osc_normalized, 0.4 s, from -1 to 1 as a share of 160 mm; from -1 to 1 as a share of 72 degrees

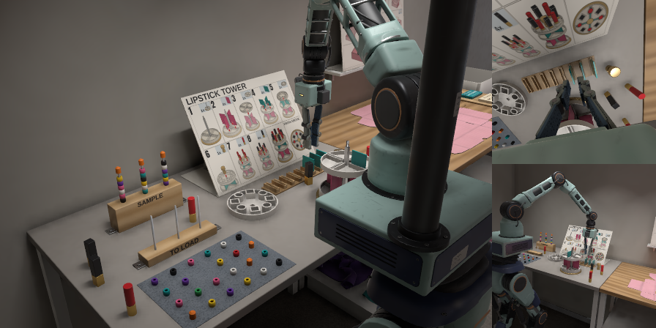R 512 -290 850, -1 2 -100, -2 -100 -1, 20. Base. Camera -368 711 1408, 69 -58 -43, -65 -76 -3

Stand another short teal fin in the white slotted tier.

[0.020, -0.007, -0.096, 0.000, 0.000, 0.000, 0.71, 0.000, 0.000, 0.000]
